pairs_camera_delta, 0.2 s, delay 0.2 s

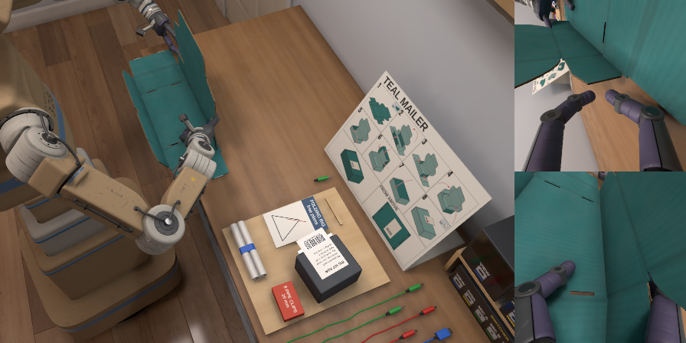R -172 -148 1459, -8 -45 89, 86 -48 -17, 65, tips 0 -41 146, 0 41 147. L -254 -401 1609, 60 80 -3, -27 24 93, 12, tips 0 15 146, 0 -14 146. Base. Camera 1910, -1 -55 -84

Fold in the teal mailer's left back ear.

R: position x=-2 y=+7 z=+9 rotation rx=-0.4 ry=+0.8 rz=-0.2 grip=+8 thumb thumb_x=+0 thumb_y=-10 thumb_z=+0 index index_x=+0 index_y=-1 index_z=+0 | L: position x=-26 y=+63 z=-41 rotation rx=+0.5 ry=-0.1 rz=-0.4 grip=+1 thumb thumb_x=+0 thumb_y=+0 thumb_z=+0 index index_x=+0 index_y=+0 index_z=+0 | base forward=+0 left=+0 turn_left=+0.0
